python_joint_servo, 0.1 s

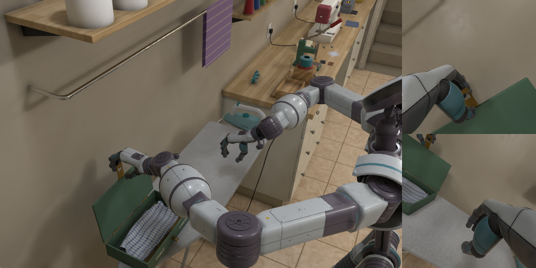R joints 86 46 -86 128 32 -83 82, 620 -75 1079, 17 0 -98, 98 3 17, 40, tips 21 28 153, 30 88 155, 6 88 155. L joints 108 56 -107 93 24 -37 80, 901 347 1187, 53 2 -85, -85 -2 -53, 35, tips 21 -30 153, 30 -86 155, 6 -86 154. Torso joints 552. Base. Camera 93 1224 2210, 38 -72 -59, -88 -48 2
right.servo_j([1.504, 0.803, -1.502, 2.229, 0.551, -1.450, 1.426])
right.gripper.move(0.040)
right.move_thumb(0.021, 0.028, 0.153)
right.move_index(0.030, 0.088, 0.155)
right.move_middle(0.006, 0.088, 0.155)
left.servo_j([1.894, 0.979, -1.871, 1.627, 0.418, -0.654, 1.401])
left.gripper.move(0.035)
left.move_thumb(0.021, -0.030, 0.153)
left.move_index(0.030, -0.086, 0.155)
left.move_middle(0.006, -0.086, 0.154)
torso.move(0.552)
base.move(0.000, 0.000, 0.000)

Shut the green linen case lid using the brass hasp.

right.servo_j([1.504, 0.803, -1.503, 2.229, 0.551, -1.450, 1.426])
right.move_thumb(0.021, 0.027, 0.153)
left.servo_j([1.853, 1.076, -1.838, 1.789, 0.251, -0.720, 1.507])
left.move_index(0.030, -0.085, 0.154)
